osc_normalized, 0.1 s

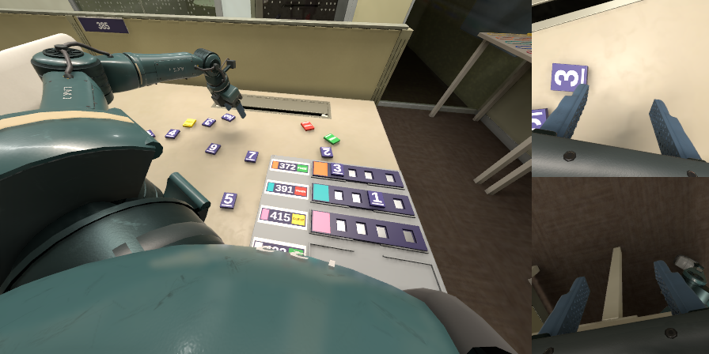R 551 -296 111, 1 -1 -100, -85 -53 0, 72. L 501 583 77, 42 5 -91, 4 -100 -4, 68. Base. Head 42 49. Camera 87 52 462, 48 44 -76, 67 -74 0

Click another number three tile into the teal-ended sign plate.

[0.000, 0.000, 0.000, 0.000, 0.000, 0.000, -0.30, 0.000, 0.119, -0.028, -0.031, -0.023, 0.058, -0.23, 0.000, 0.000, 0.000, 0.000, 0.000]
